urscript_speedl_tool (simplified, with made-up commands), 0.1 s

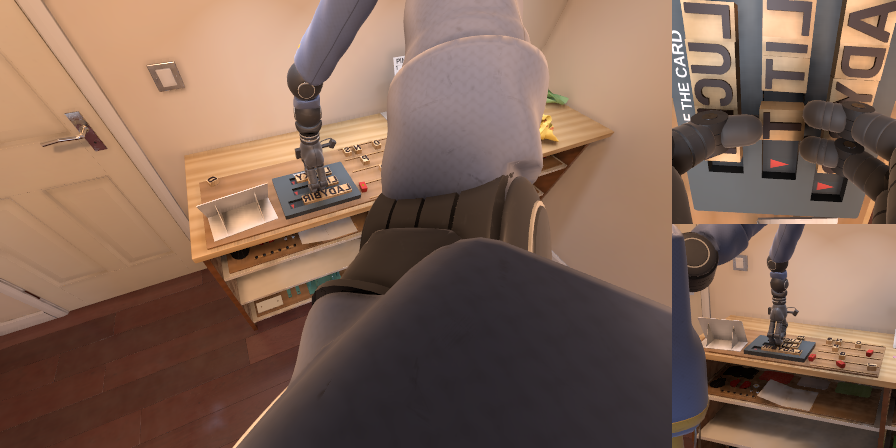R -81 660 714, -1 100 1, 36 1 -93, 28, tips 0 -28 158, 15 23 160, -15 23 160. Base. Head -59 51. Camera 709, 0 78 63, 100 0 0

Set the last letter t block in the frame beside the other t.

speedl(in_tool([0.012, -0.007, -0.003, -0.20, 0.02, 0.00]), a=5)
rq_move(233)
set_thumb([0.000, 0.000, 0.000])
set_index([0.000, 0.000, 0.000])
set_middle([0.000, 0.000, 0.000])
set_base([0.000, 0.000, 0.00])
set_head([0.00, 0.00])
